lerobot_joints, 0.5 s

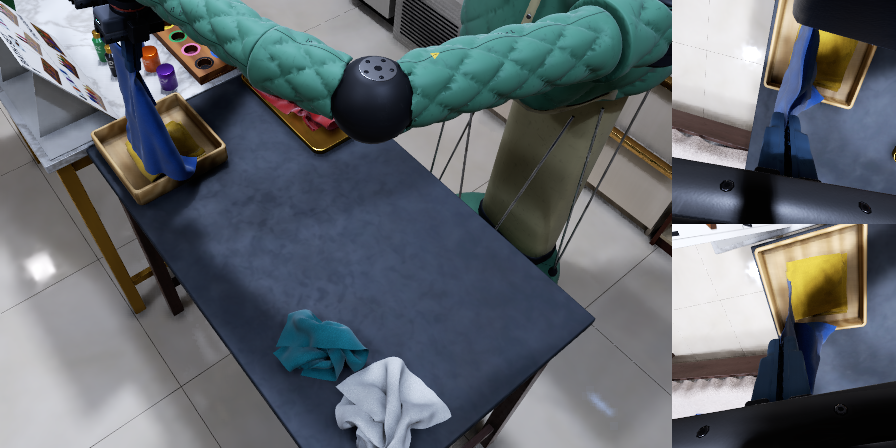R joints 103 57 -101 95 -85 79 121, 855 -388 332, 17 9 -98, -98 -10 -18, 2. L joints 95 0 -89 73 84 -86 -10, 843 -280 332, 19 -5 -98, -98 -12 -18, 3. Torso joints 724. Base. Camera 992 712 1104, -30 -50 -81, -86 51 0
{"right_j1.pos": 103.4, "right_j2.pos": 57.1, "right_j3.pos": -100.6, "right_j4.pos": 95.4, "right_j5.pos": -85.1, "right_j6.pos": 78.6, "right_j7.pos": 121.4, "right_grip.pos": 2, "left_j1.pos": 95.1, "left_j2.pos": -0.2, "left_j3.pos": -89.0, "left_j4.pos": 72.8, "left_j5.pos": 84.4, "left_j6.pos": -86.2, "left_j7.pos": -10.3, "left_grip.pos": 2, "t1.pos": 724.1, "forward.pos": 0.0, "left.pos": 0.0, "turn_left.pos": 0.0}

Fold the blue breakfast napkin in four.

{"right_j1.pos": 107.5, "right_j2.pos": 58.9, "right_j3.pos": -100.0, "right_j4.pos": 101.5, "right_j5.pos": -79.6, "right_j6.pos": 87.3, "right_j7.pos": 124.4, "right_grip.pos": 4, "left_j1.pos": 96.8, "left_j2.pos": 3.2, "left_j3.pos": -85.5, "left_j4.pos": 81.0, "left_j5.pos": 91.5, "left_j6.pos": -91.2, "left_j7.pos": -4.5, "left_grip.pos": 4, "t1.pos": 725.7, "forward.pos": 0.0, "left.pos": 0.0, "turn_left.pos": 0.0}
